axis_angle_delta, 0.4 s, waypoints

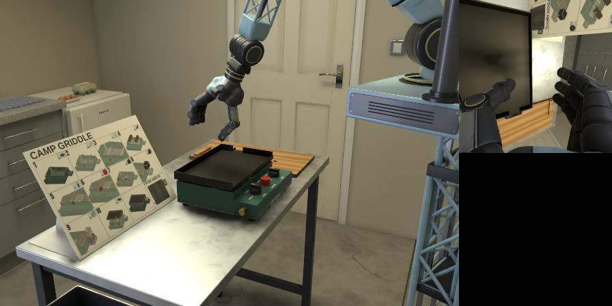R 603 344 225, 37 23 -90, 87 27 42, 79, tips 0 -52 176, 30 50 178, 0 50 178, -30 50 178. Base. Camera -452 1228 611, 70 -64 -33, -68 -74 -1

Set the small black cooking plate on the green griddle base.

position: -0.7 -0.4 1.9; rotation: 0.49 -0.87 0.02 6.5; gripper: 8.0; thumb: 0.0 -0.1 0.0; index: 0.0 0.1 0.0; middle: 0.0 0.0 0.0; ring: 0.0 0.1 0.0
